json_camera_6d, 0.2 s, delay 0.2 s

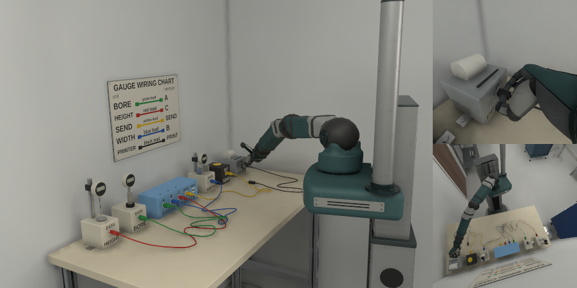R 139 118 2154, -55 67 49, 41 -29 86, 4, tips 18 33 107, 18 59 109, 6 45 62. Base. Camera 626, -3 -98 -22
{"arm": {"position": [0.139, 0.118, 2.154], "rotation": [-0.723, -0.680, 0.120, 0.414, -0.288, 0.863], "gripper": 0.004, "thumb": [0.018, 0.033, 0.107], "index": [0.018, 0.059, 0.109], "middle": [0.006, 0.045, 0.062]}, "base": [0.000, 0.000, 0.000]}

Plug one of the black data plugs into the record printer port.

{"arm": {"position": [0.136, 0.117, 2.155], "rotation": [-0.724, -0.679, 0.119, 0.412, -0.288, 0.864], "gripper": 0.002, "thumb": [0.018, 0.032, 0.107], "index": [0.018, 0.060, 0.109], "middle": [0.006, 0.045, 0.062]}, "base": [0.000, 0.000, 0.000]}
